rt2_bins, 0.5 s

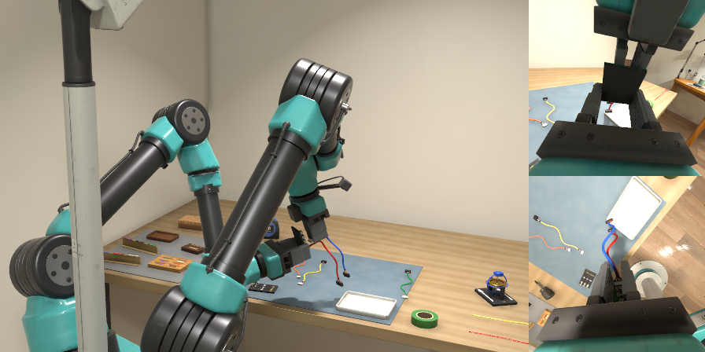R 596 -21 190, 30 -14 -94, -43 -90 0, 16. L 565 5 153, 88 -42 23, -43 -90 0, 44. Camera -665 -972 739, 72 64 -25, 67 -74 1

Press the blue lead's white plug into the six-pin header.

0 124 129 127 128 128 126 255 128 128 128 128 128 128 163
